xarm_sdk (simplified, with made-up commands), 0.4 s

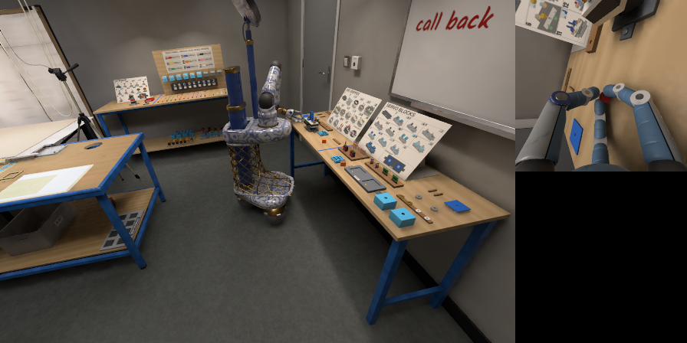R 298 318 743, 91 -6 -42, -41 4 -91, 11, tips 0 -11 145, 13 5 146, -14 6 146. Base. Camera 366 -1544 1392, -23 82 -53, 97 21 -9
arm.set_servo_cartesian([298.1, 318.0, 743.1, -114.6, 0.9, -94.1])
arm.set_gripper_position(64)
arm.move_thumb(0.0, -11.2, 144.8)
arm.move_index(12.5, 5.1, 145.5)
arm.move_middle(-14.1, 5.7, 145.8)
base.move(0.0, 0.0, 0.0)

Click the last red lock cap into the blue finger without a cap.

arm.set_servo_cartesian([298.1, 318.1, 740.3, -114.7, 1.0, -94.0])
arm.set_gripper_position(0)
arm.move_thumb(0.0, -12.0, 145.3)
arm.move_index(9.6, 5.7, 144.7)
arm.move_middle(-11.1, 6.1, 144.7)
base.move(0.2, 0.1, 0.0)
